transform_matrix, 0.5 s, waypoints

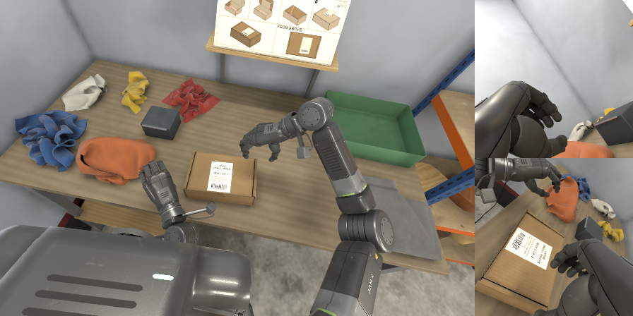R 523 -94 183, 1 0 -100, -1 100 0, 63, tips 15 8 124, 21 85 125, 4 86 125, -12 86 122, -27 88 109. L 433 201 137, 67 58 -46, -35 -30 -89, 19, tips 15 -30 124, 21 -64 125, 4 -63 125, -12 -64 121, -28 -66 109. Base. Camera 133 -66 734, 55 6 -83, 19 -98 6
right matrix: -1.000 -0.012 0.006 0.523 -0.012 1.000 0.005 -0.094 -0.006 0.005 -1.000 0.183; gripper: 0.063; thumb: 0.015 0.008 0.124; index: 0.021 0.085 0.125; middle: 0.004 0.086 0.125; ring: -0.012 0.086 0.122; little: -0.027 0.088 0.109
left matrix: 0.651 -0.348 0.674 0.433 -0.759 -0.297 0.580 0.201 -0.001 -0.889 -0.457 0.137; gripper: 0.019; thumb: 0.015 -0.030 0.124; index: 0.021 -0.064 0.125; middle: 0.004 -0.063 0.125; ring: -0.012 -0.064 0.121; little: -0.028 -0.066 0.109
base: 0.000 0.000 0.000

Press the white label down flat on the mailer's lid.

right matrix: -1.000 -0.004 -0.001 0.517 -0.004 1.000 0.001 -0.182 0.001 0.001 -1.000 0.208; thumb: 0.015 0.007 0.124
left matrix: 0.652 -0.348 0.674 0.433 -0.758 -0.298 0.580 0.200 -0.001 -0.889 -0.458 0.137; thumb: 0.015 -0.029 0.124
